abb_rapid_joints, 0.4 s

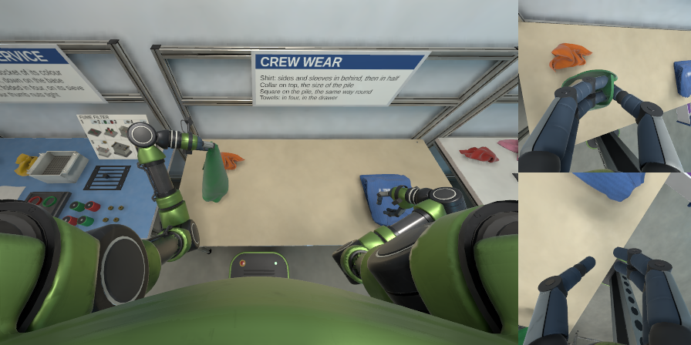R joints 61 8 104 43 -109 103, 344 -544 1093, 1 -1 -100, -85 -53 0, 26, tips 0 -22 146, 12 21 147, -12 21 146. L joints 19 12 121 73 -112 93, 535 216 1269, 48 -35 -81, -25 -93 26, 0, tips 0 10 144, 12 -3 146, -12 -2 145. Torso joints 839. Base. Head 0 60. Camera 93 16 1828, 50 -1 -87, 0 -100 1
T_ROB_R: MoveAbsJ [61.0,8.3,103.9,42.8,-108.6,102.5], vmax, fine, tool0;
T_ROB_R: g_MoveTo 25.5;
T_ROB_R: Set_thumb [0.0,-21.9,145.5];
T_ROB_R: Set_index [11.5,20.7,146.5];
T_ROB_R: Set_middle [-11.5,20.8,146.5];
T_ROB_L: MoveAbsJ [19.0,12.3,121.4,73.1,-112.3,92.6], vmax, fine, tool0;
T_ROB_L: g_MoveTo 0.0;
T_ROB_L: Set_thumb [0.0,10.3,143.9];
T_ROB_L: Set_index [11.5,-2.8,145.7];
T_ROB_L: Set_middle [-11.5,-1.8,145.4];
Set_torso [839.4];
Set_base [0.0,0.0,0.0];
Set_head [0.1,60.3];

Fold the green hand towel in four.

T_ROB_R: MoveAbsJ [61.1,7.0,106.6,43.1,-109.2,103.1], vmax, fine, tool0;
T_ROB_R: g_MoveTo 25.3;
T_ROB_R: Set_thumb [0.0,-22.3,145.5];
T_ROB_R: Set_index [11.5,21.1,146.4];
T_ROB_R: Set_middle [-11.5,21.3,146.3];
T_ROB_L: MoveAbsJ [20.8,11.9,121.8,74.4,-113.1,92.1], vmax, fine, tool0;
T_ROB_L: Set_thumb [0.0,-20.8,123.3];
T_ROB_L: Set_index [11.5,21.4,130.7];
T_ROB_L: Set_middle [-11.5,21.8,130.8];
Set_base [30.4,-72.2,-4.4];
